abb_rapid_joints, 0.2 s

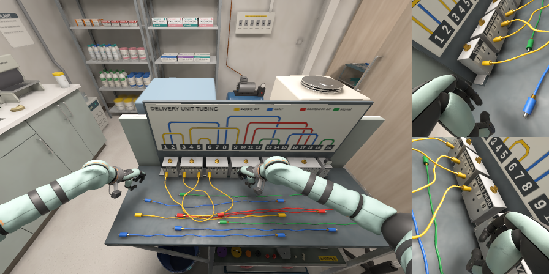R joints 38 51 -51 103 63 -61 38, 476 -165 71, 0 0 -100, 83 56 0, 6, tips 14 26 90, 15 53 91, 6 37 62. L joints 28 65 -42 102 75 -51 20, 464 290 68, 0 0 -100, -86 52 0, 6, tips 15 -26 90, 15 -53 92, 5 -37 62. Torso joints 360. Base. Head 0 38. Camera 94 1 642, 77 0 -64, 0 -100 0
T_ROB_R: MoveAbsJ [38.1,50.8,-50.9,103.4,63.1,-60.7,38.3], vmax, fine, tool0;
T_ROB_R: g_MoveTo 6.3;
T_ROB_R: Set_thumb [14.3,25.8,90.1];
T_ROB_R: Set_index [15.0,52.9,91.4];
T_ROB_R: Set_middle [5.6,36.5,62.1];
T_ROB_L: MoveAbsJ [27.6,64.7,-42.2,102.0,74.9,-50.6,20.4], vmax, fine, tool0;
T_ROB_L: g_MoveTo 6.4;
T_ROB_L: Set_thumb [14.8,-25.6,90.2];
T_ROB_L: Set_index [14.9,-52.8,91.7];
T_ROB_L: Set_middle [5.1,-36.5,62.3];
Set_torso [360.3];
Set_base [0.0,0.0,0.0];
Set_head [0.0,38.0];

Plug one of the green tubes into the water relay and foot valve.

T_ROB_R: MoveAbsJ [34.6,52.8,-48.4,106.5,57.8,-64.1,49.3], vmax, fine, tool0;
T_ROB_R: g_MoveTo 6.4;
T_ROB_R: Set_thumb [14.6,26.3,90.2];
T_ROB_R: Set_index [15.0,53.0,91.4];
T_ROB_R: Set_middle [5.6,36.6,61.7];
T_ROB_L: MoveAbsJ [25.1,65.2,-40.2,104.2,67.4,-52.7,33.4], vmax, fine, tool0;
T_ROB_L: g_MoveTo 6.6;
T_ROB_L: Set_thumb [14.8,-25.7,90.2];
T_ROB_L: Set_index [14.9,-52.5,91.7];
T_ROB_L: Set_middle [5.1,-36.8,62.0];
Set_head [0.0,37.8];
